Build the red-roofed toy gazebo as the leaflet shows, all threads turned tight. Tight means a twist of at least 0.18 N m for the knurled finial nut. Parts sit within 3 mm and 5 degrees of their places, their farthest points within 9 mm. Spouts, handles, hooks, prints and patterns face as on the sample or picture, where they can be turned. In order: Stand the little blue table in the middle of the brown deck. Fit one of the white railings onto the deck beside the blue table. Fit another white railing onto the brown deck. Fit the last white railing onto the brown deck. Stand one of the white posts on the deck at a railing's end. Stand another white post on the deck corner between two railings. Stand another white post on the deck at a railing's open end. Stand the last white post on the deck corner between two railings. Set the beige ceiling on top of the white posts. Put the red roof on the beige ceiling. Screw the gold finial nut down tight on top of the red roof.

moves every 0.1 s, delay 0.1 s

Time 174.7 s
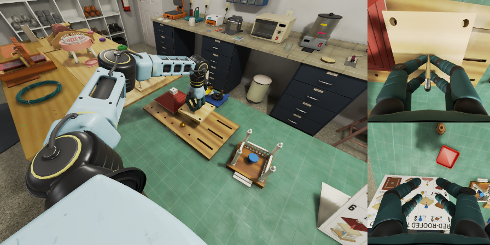C548 R619565225500600500416500555026t519478631i519521631m481522631r481479631e600537155 L510617384500600500579500439001t518508632i519491632m481494630r481505630e449546339

L529460463500499500500
L535472454
L539481450
L540488448e524489499
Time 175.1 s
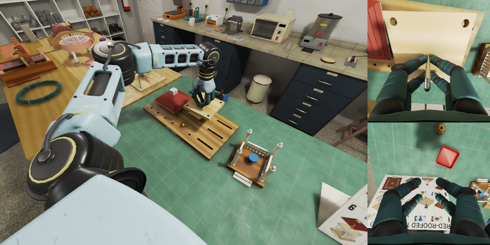C548 R619565225500600500416500555026t519478631i519521631m481522631r481479631e600537155 L519603373500600501580500440001t518508632i519491632m481494630r481505630e450540338

L541490447500499500500e528489498
L540490447e531489497
L540490447e534491496
L540490448499499500500e536492494
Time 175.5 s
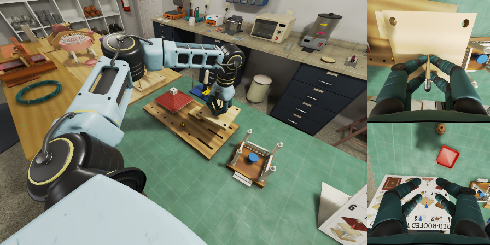C548 R619565225500600500416500555026t519478631i519521631m481522631r481479631e600537155 L533599355500600501580501440001t518508632i519491632m481494630r481505630e459536338

L540491448e539493492
L540491448499499499500e540493490
L540490448500499499500
L539490449
